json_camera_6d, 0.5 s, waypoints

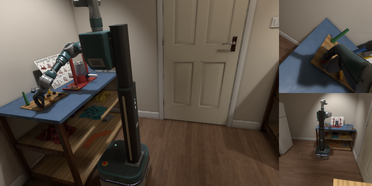R -727 94 1236, 7 90 43, -96 -6 28, 5, tips 14 35 124, 25 55 126, 6 55 125, -10 40 62, -21 39 56. Base. Camera 1349, -7 -90 -43
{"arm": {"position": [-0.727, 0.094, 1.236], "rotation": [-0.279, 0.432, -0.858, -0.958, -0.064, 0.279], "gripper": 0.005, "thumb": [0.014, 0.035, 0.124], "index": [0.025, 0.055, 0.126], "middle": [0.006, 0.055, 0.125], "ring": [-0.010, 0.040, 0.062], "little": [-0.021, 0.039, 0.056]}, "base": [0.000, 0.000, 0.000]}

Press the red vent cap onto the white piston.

{"arm": {"position": [-0.729, 0.073, 1.232], "rotation": [-0.279, 0.432, -0.858, -0.958, -0.064, 0.279], "gripper": 0.000, "thumb": [0.017, 0.052, 0.118], "index": [0.022, 0.046, 0.123], "middle": [0.006, 0.048, 0.122], "ring": [-0.010, 0.040, 0.058], "little": [-0.021, 0.040, 0.052]}, "base": [0.000, 0.000, 0.000]}
